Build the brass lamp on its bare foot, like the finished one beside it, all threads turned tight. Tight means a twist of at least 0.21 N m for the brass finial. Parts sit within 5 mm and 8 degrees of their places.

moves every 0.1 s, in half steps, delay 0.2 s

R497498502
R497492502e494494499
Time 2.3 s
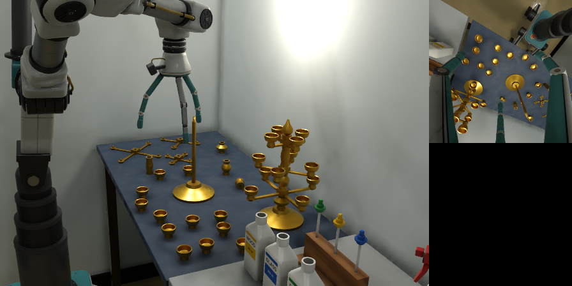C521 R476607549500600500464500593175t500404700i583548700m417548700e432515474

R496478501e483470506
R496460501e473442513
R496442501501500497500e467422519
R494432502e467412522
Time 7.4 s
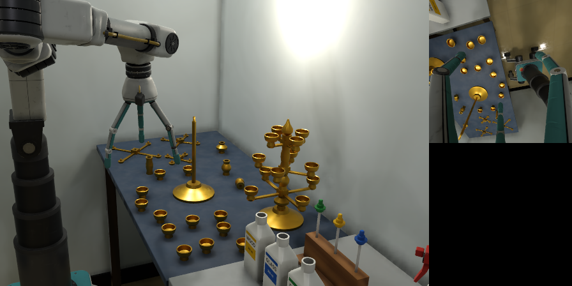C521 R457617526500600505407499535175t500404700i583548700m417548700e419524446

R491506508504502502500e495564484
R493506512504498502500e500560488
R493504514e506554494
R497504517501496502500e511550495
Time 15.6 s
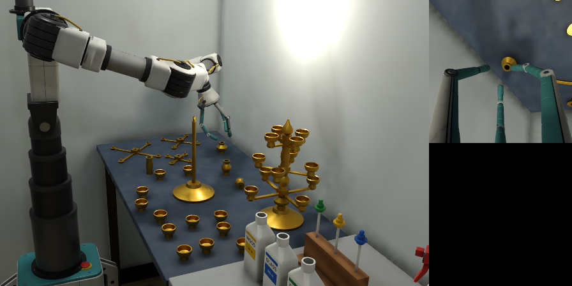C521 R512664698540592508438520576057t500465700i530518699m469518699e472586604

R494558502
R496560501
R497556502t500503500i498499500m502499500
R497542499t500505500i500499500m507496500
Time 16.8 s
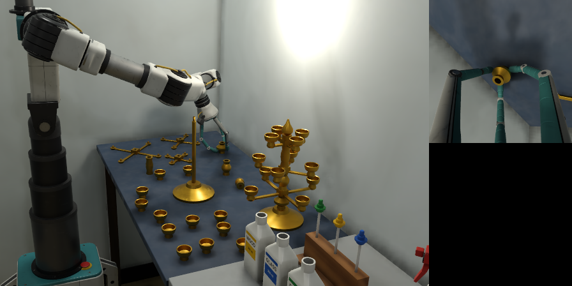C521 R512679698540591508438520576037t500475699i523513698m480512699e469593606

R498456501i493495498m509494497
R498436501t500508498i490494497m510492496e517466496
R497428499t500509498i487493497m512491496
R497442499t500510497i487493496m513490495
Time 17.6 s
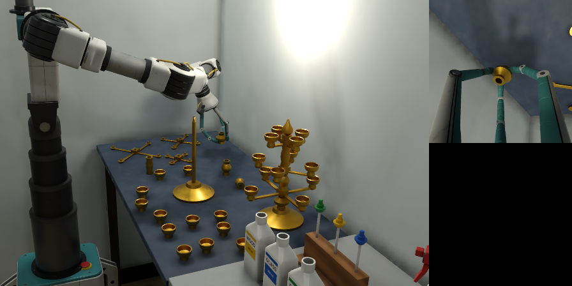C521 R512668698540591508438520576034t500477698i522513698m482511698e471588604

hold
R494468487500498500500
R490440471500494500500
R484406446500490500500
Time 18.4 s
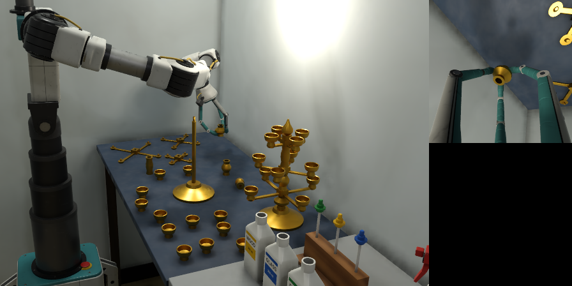C521 R510656692540591510435520573034t500477698i522513698m482511698e475583595

R465392377498486501500
R464398371498486501500
R463406367498486501500
R462412362498486501500
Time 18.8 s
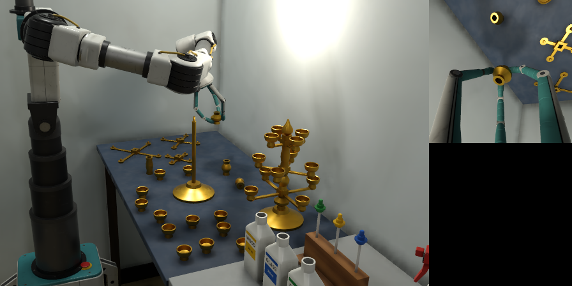C521 R506638674538591513430520568034t500477698i522513698m482511698e479575576

R460418359498486501500e471456349
R459424357498486501500e459456350
R460428354498486501500e445460342
R459436353497486499500e432462344
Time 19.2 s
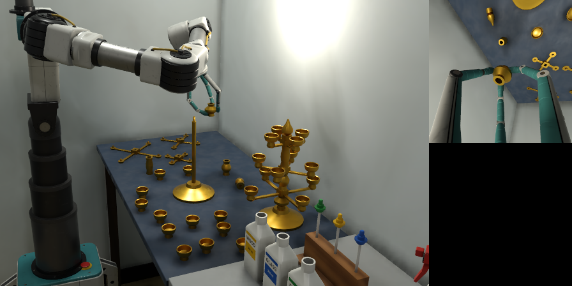C521 R500624653537591516424520563034t500477698i522513698m482511698e477569553

R458442351499486498500e413464342
R458450351499486498500e396466341
R457458354498488501500e382464345
R463470374498488501500e384472366
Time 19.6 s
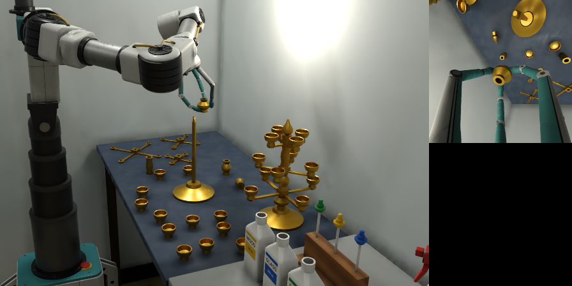C521 R494614630536591519420520556034t500477698i522513698m482511698e467562529

R470480400i487492496e397476393
R480490439
hold
hold
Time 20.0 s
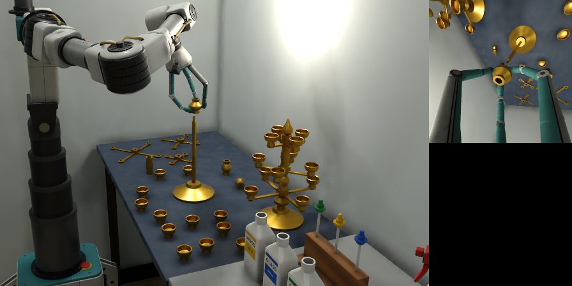C521 R488609609535591521416520551034t500477698i522513698m482511698e450557508

R497496499
hold
hold
R498508501
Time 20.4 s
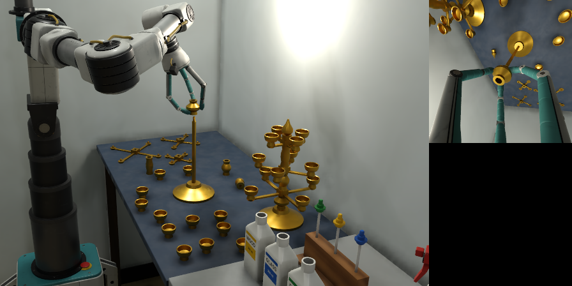C521 R487609605535591521416520550034t500477698i522513698m482511698e446556504

R500522500499500503500
R500534500
R498540501
R498542501500498500500
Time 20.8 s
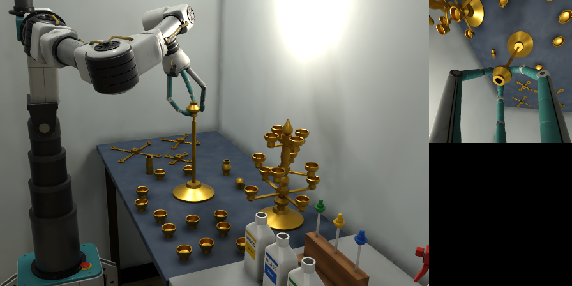C521 R487611605534592521416520550034t500477698i522513698m482511698e446557504

R497548502
R497568499499496498500
R497588499500494500500t500509498i490490496
R497604499500492500500
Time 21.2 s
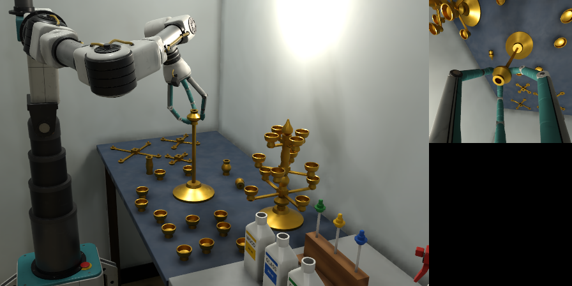C521 R488618605534592521415519550033t500477698i520514698m481510698e445558504

R496614498500490500500
R496618498500490500500
R498620497500490500500m515493496
R498622497500490500500
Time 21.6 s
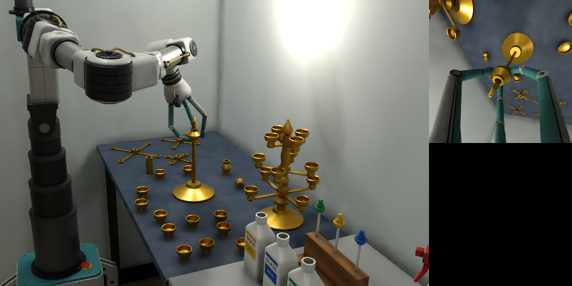C521 R488635605533592523413519546034t500476699i520513698m481510698e444562503

R498620497499490498500
R496614498499490498500
R496604498499490498500e504524509
R496584498
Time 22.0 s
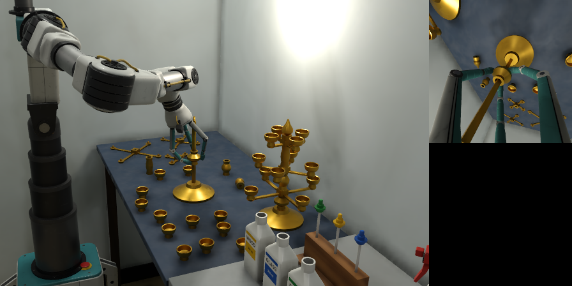C521 R488654605531592525411519541034t500477698i521513698m481511699e444567503

R499564498t500507498i492493497m512494496
R499540498t500502499i497498499m504498499
Rt500499500i501500500m499500500
Rt500499500i501500500m499501500
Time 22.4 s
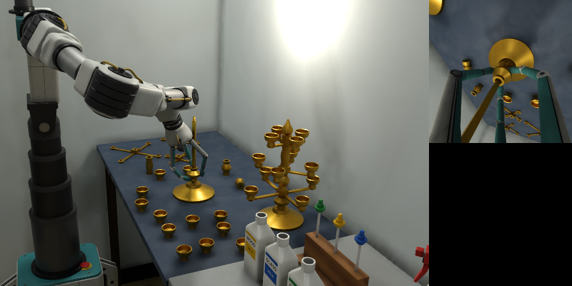C521 R487667605531592526410520538034t500477698i521513698m481511699e445571505

R497500499t500498500i502500500m499501500
Rt500497500i502500500m499501500
Rt500494500i505502500m494503500
Rt500492501i507504501m491505500
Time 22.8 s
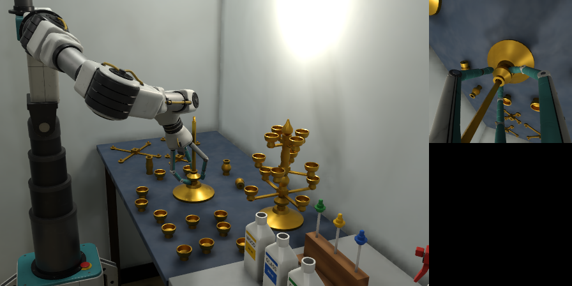C521 R488669605531592526410520538039t500475698i523514698m478513699e445572505

Rt500493501i508504501m493504500
Ri509504502
Ri509505502
Ri510505502
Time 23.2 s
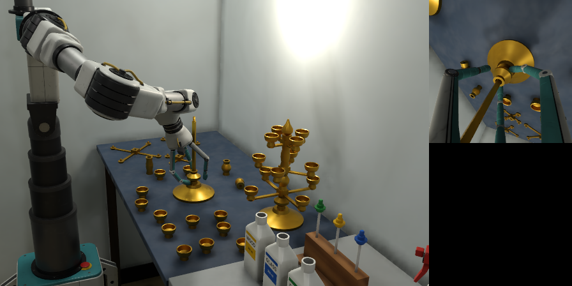C521 R488669605531592525410520538054t500465699i526515698m469517699e445572505

Ri511506502
Ri511506502
Ri511506502
Ri512506503
Ri512507503
R494498499i512507503
R488478493i513507503
R481450486t500503500i499499500m502499500
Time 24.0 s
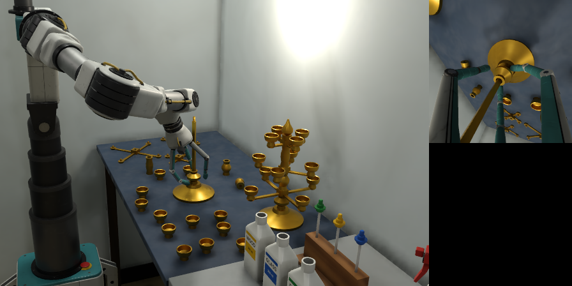C521 R488668605531592525410520538056t500465699i529517699m469517699e445572505

R471422478t500505500i490495498m504498500
R459404474t500505500i489494498m504498500
R441390479t500504500i490495499m504498500
R421384492500498500500i496497500m503498500
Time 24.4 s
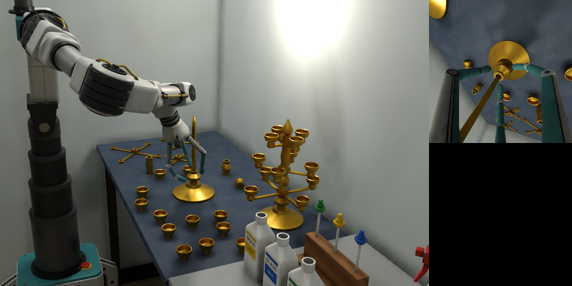C521 R485661602531592525410520538054t500469699i532518700m472516699e442569503

R405394526497494502500t500501500i499500500m501500500
R394416564491486504500t500505499i495497499m506497499
R399450604481472508500t500501500i498499500m501500500e614542598
R406480631473460510500t500499500e653562653
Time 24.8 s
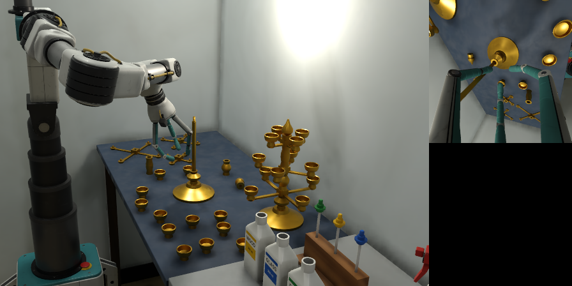C521 R473644602530592525409520536045t500472699i526515699m475514699e436562498

R418504645467450512500e663568695
R424520650467446515500e643566719
R429532654468442516500
R432540656470442517500
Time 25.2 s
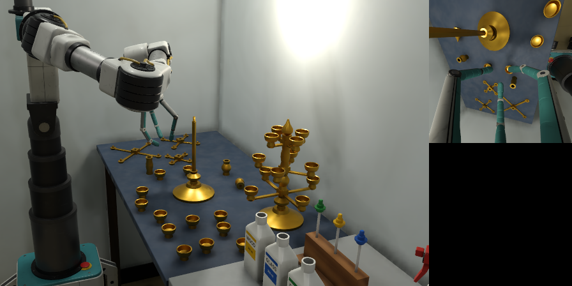C521 R458641621520596518403518514042t500473699i524514699m476514699e458571518

R435548657473440520500
R437554656475440521500
R440558654478440524500
R440562654480442525500
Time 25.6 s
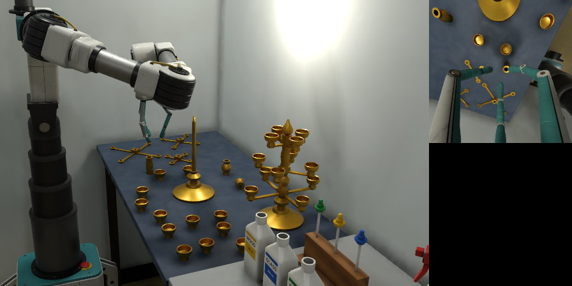C521 R448648645506600506402507480042t500472699i524514699m476514699e474580555

R441566651483442525500
R440570649486446526500
R436572644491460520500
R434570634
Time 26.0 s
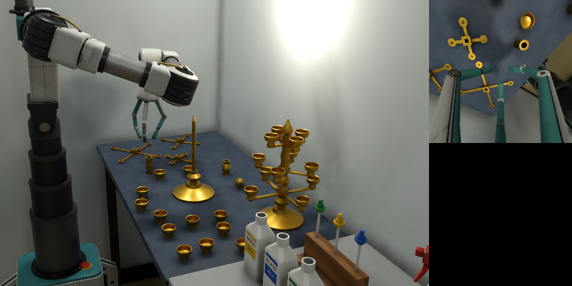C521 R438659668492599494414490450042t500472699i524514699m476514699e475587586

R433560606
R438546574
R457528540
R474514519502500499500
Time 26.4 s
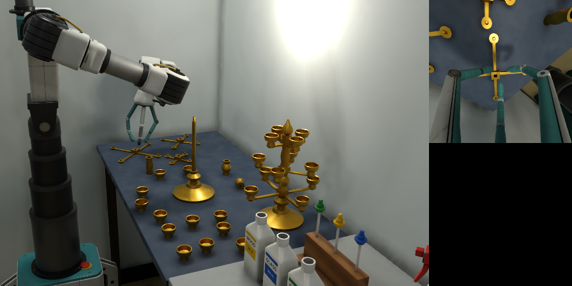C521 R428669688486598489422482440042t500472699i524514699m476514699e467593610

hold
hold
hold
hold
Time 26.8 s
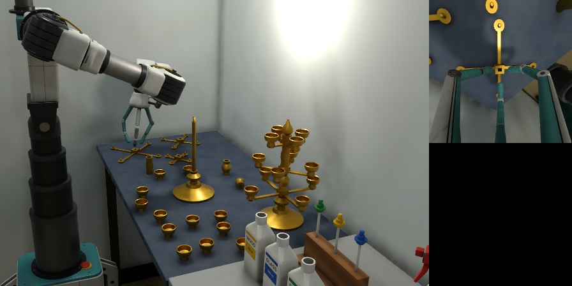C521 R424672692486598489422483439042t500472699i524514699m476514699e464596616

R499514498
R499530498
R499544498
R499544498t500502500i498499500m502499500
R497534499t500504500i496498500m504498500
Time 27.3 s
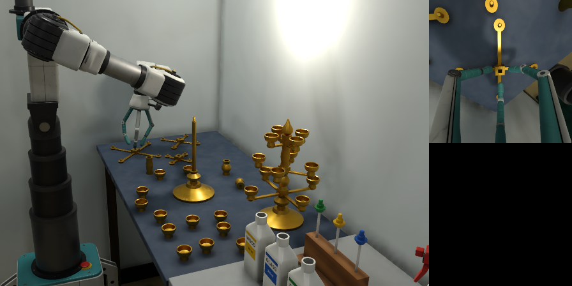C521 R424675691486599489422483439042t500472699i524514699m476514699e463596615

R497522499t500504500i496498500
Rt500504500i496498500m503498500
Rt500504500i496498500m503498500
Rt500502499i497498499
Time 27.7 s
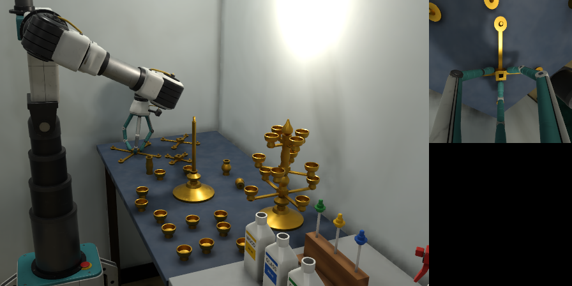C521 R424680691486598489422483439034t500477699i520512699m480512699e462599615

Rt500506498i492495497m508495498
Rt500509497i487492495m513492496
R498490501t500509498
R498470501t500509498i487491496
R498448501m508495498
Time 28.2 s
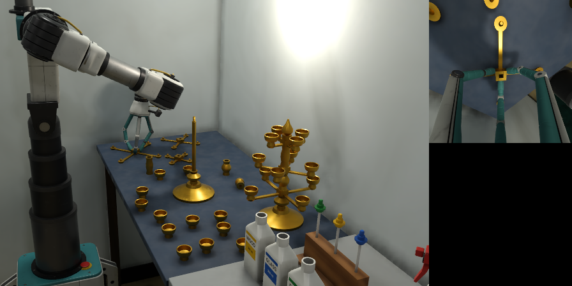C521 R424680691486599490422483439026t500480698i517511699m485509698e462599615

R498432501i488491496
R497434499
R497454502
hold
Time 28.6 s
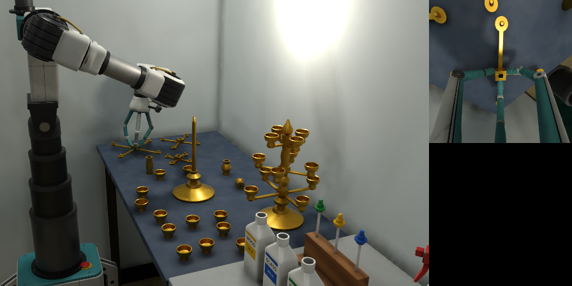C521 R424675691487599490422483439025t500480698i516511699m485508698e463597615

Rt500510497i489490496m509497497
hold
hold
hold
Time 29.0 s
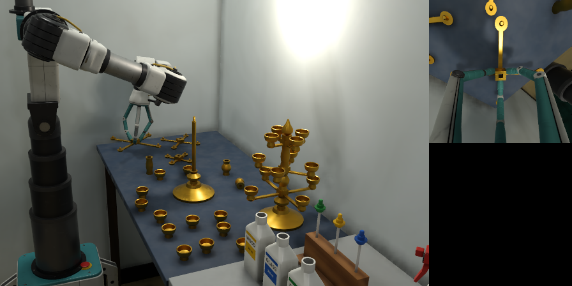C521 R424669691487599490422483439025t500480698i517510699m485508698e464594615

R506470487499510498500
R517440472501524497500i488489495m508496497
R534408449499540496500
R548390431501550494500
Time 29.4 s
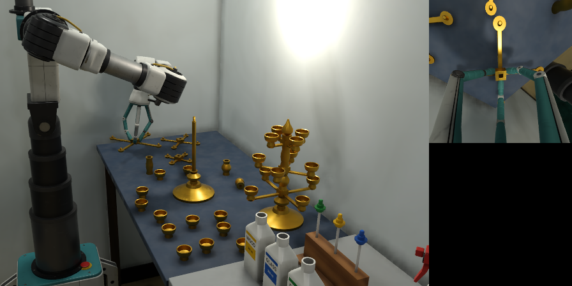C521 R424669691486599489422483440025t500480698i517510699m486509698e465594615

R560384416501556494500
R565384405501560494500
R572390398499562496500
R573396393501562497500
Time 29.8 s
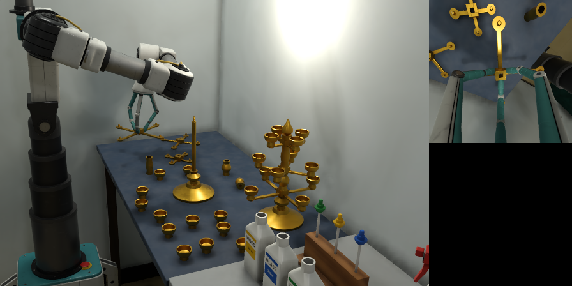C521 R431654682487599494409486460025t500480698i517510699m486509698e472588603

R578402389501562497500i488489495m506496498
R579410386499562498500
R581416383500562500500
R582420380500562500500
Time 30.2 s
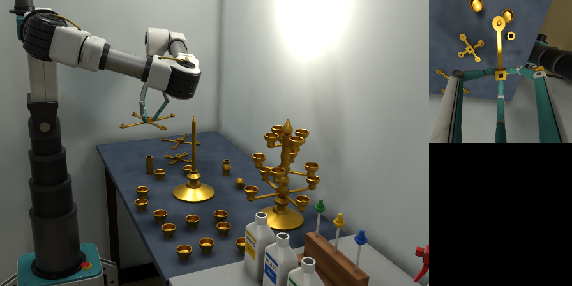C521 R443637665488599499401488493025t500480698i517510699m486509698e477581583

R585426378500562500500
R587430377501562502500
R587436377501560502500
R587442374501560502500
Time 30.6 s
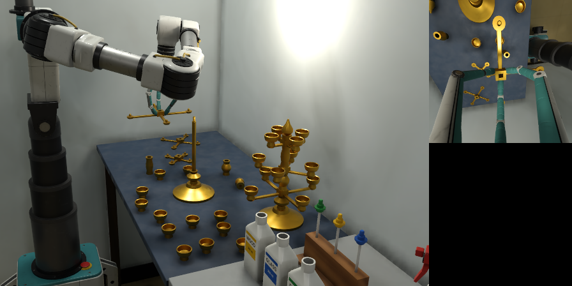C521 R456625647488599504404488527025t500480698i517510699m486509698e477575559

R589448373502560503500
R589454373502560503500
R583462382502556503500m505497498
R573470395501550504500
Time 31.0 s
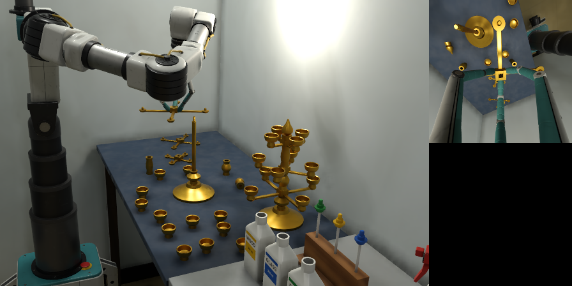C521 R471616627489599509418486556025t500480698i517510699m486509698e470569536

R557480415501540504500
R544486436499530503500
R526492459500520500500
R513494480
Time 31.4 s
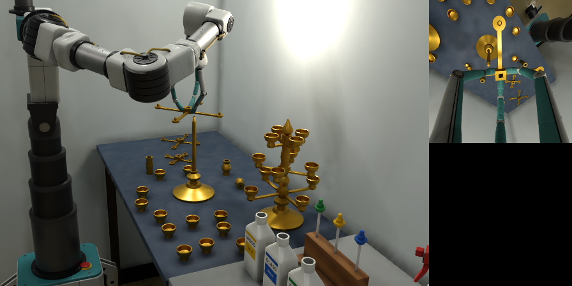C521 R483611610490599513438483577025t500480698i517510699m486509698e461565521

hold
hold
hold
Ri488488495m504497499
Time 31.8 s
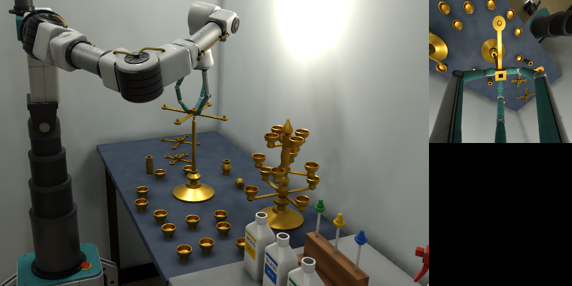C521 R487611604490598514445483582025t500480698i517510699m486509698e458564517

hold
hold
R495496503
hold
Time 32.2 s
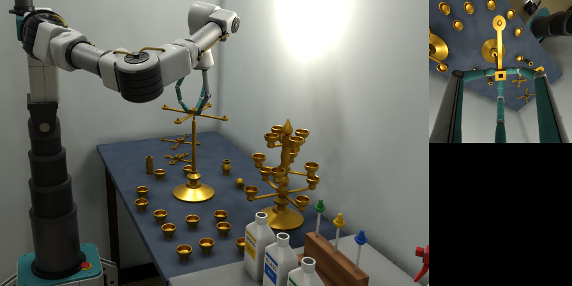C521 R487611604491599514445483582025t500480698i517509699m485509699e458564517

hold
hold
hold
R496500501502502496500
R494506499506504494500
